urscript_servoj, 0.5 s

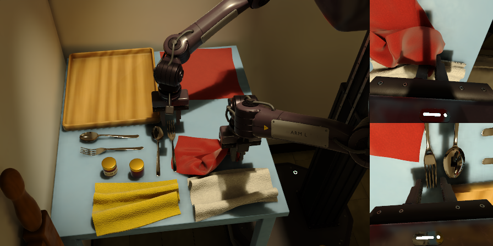R joints 25 4 -34 48 -37 -62 -25, 485 -79 31, 1 0 -100, 100 -2 1, 36. L joints 3 25 -44 89 -52 -65 5, 306 101 52, 0 0 -100, -100 0 0, 12. Torso joints 944. Base. Camera 548 810 1039, -8 -65 -75, -99 12 0
servoj([0.4345, 0.0704, -0.5912, 0.8416, -0.6428, -1.0815, -0.4401]) # right
rq_move(173) # right
servoj([0.0547, 0.4338, -0.7742, 1.5584, -0.9012, -1.1262, 0.0886]) # left
rq_move(227) # left
set_torso([0.944])
set_base([0.000, 0.000, 0.0000])

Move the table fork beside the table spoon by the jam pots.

servoj([0.2085, 0.1385, -0.4158, 1.2668, -0.8934, -1.3034, -0.2943]) # right
rq_move(166) # right
servoj([0.0542, 0.4345, -0.7751, 1.5599, -0.9003, -1.1269, 0.0889]) # left
rq_move(235) # left
set_base([0.000, 0.000, -0.0001])
